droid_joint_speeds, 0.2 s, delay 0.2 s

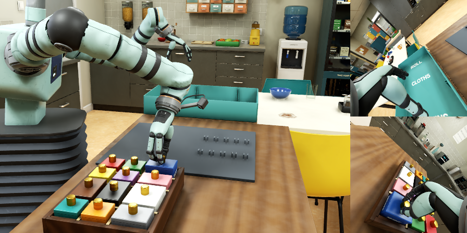R joints 100 83 -112 95 -130 116 -64, 430 -484 94, 1 1 -100, -59 -81 -2, 9, tips 11 28 105, 20 52 106, 2 48 103. L joints 61 44 -12 103 94 -136 85, 565 242 240, 0 0 -100, -100 0 0, 81, tips 13 10 103, 18 -89 104, 3 -90 105. Torso joints 243. Base. Camera 357 -1286 438, 12 95 -28, 99 -12 1

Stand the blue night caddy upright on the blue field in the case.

[-0.05, -0.02, 0.01, -0.02, 0.01, -0.05, 0.03, 1.00, 0.000, 0.000, 0.000, 0.000, 0.000, 0.000, 0.000, 0.000, 0.000, 0.00, 0.00, 0.00, 0.00, 0.00, 0.00, 0.00, 0.00, 0.000, 0.000, 0.000, 0.000, 0.000, 0.000, 0.000, 0.000, 0.000, 0.000, 0.000, 0.000, 0.00]
